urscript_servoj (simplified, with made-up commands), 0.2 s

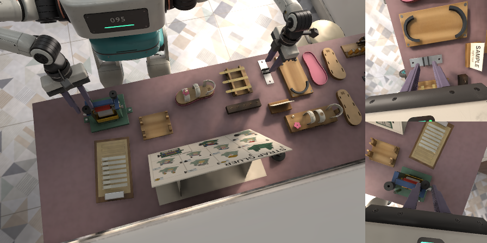R joints 140 48 -119 131 -72 70 59, 375 -166 141, 25 7 -97, 27 -96 0, 34. L joints 97 109 -86 105 -89 101 -90, 261 582 65, 0 0 -100, 100 8 0, 38. Torso joints 232. Base. Camera 776 85 999, -32 9 -94, 16 99 4
right: servoj([2.4418, 0.8366, -2.0770, 2.2821, -1.2509, 1.2297, 1.0268])
right: rq_move(187)
left: servoj([1.6912, 1.9035, -1.5006, 1.8295, -1.5580, 1.7570, -1.5631])
left: rq_move(179)
set_torso([0.232])
set_base([0.000, 0.000, 0.0000])

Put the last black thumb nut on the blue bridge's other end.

right: servoj([2.3426, 0.9131, -2.0127, 2.2106, -1.1898, 1.2692, 0.4495])
left: servoj([1.6899, 1.9041, -1.5030, 1.8309, -1.5597, 1.7541, -1.5624])
set_base([0.000, 0.000, 0.0001])
